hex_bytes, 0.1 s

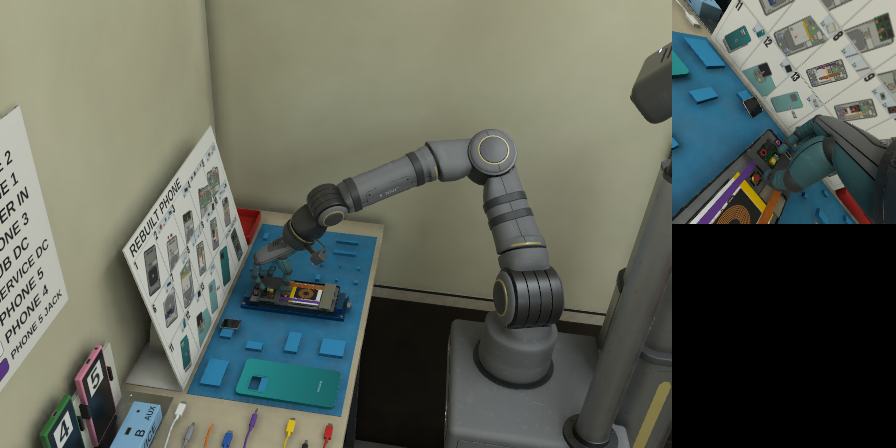R -104 885 1059, 0 100 0, -100 0 4, 17, tips 13 18 104, 13 57 105, 5 37 62. Base. Camera 928, 2 57 82, 100 -3 0

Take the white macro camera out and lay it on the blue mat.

8007FC7F880A7F57FFB038008008007FC8127FD800800800800800800
